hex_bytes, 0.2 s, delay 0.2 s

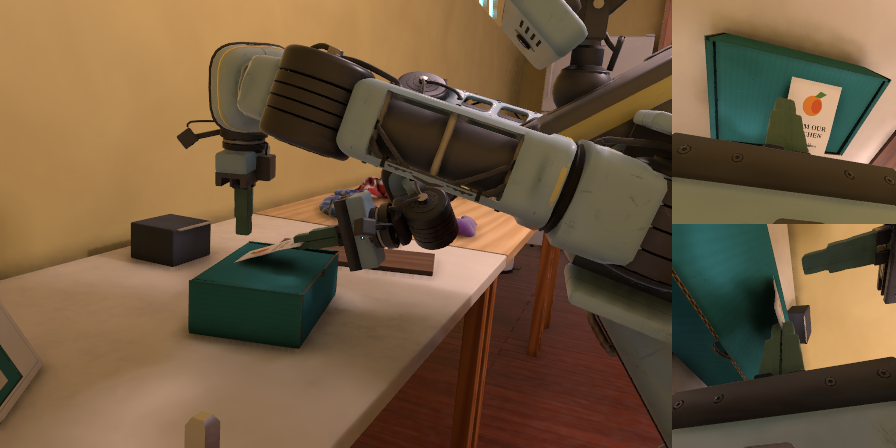R -37 236 956, -90 30 31, -30 -95 5, 0. L -129 211 928, 2 100 7, 20 -7 98, 0. Base. Camera 1135, 1 21 98, 100 -6 0

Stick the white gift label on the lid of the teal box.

8037E5804800800800FFF7F983781E81A80B804FFE800800800
